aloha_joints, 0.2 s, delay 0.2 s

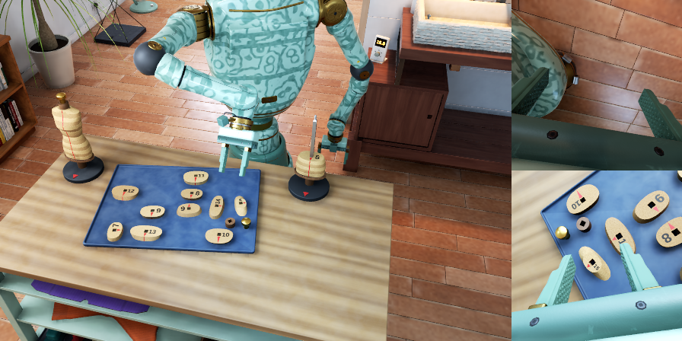R joints 106 36 -119 114 -161 99 99, 534 -232 963, 55 -35 -76, -63 -77 -11, 55. L joints 8 38 -103 55 -18 -22 100, 12 359 462, 0 0 -100, 47 88 0, 110. Torso joints 336. Base. Camera 1567 -459 1862, -73 21 -65, 28 96 0
[0.131, 0.660, -1.801, 0.957, -0.306, -0.383, 1.741, 1.00, 1.853, 0.636, -2.083, 1.986, -2.818, 1.728, 1.723, 0.50, 0.336, 0.000, 0.000, 0.000]

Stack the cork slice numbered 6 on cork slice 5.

[0.131, 0.657, -1.800, 0.951, -0.309, -0.380, 1.741, 1.00, 1.807, 0.594, -2.076, 1.743, -2.720, 1.927, 1.870, 0.47, 0.336, 0.000, 0.000, 0.000]
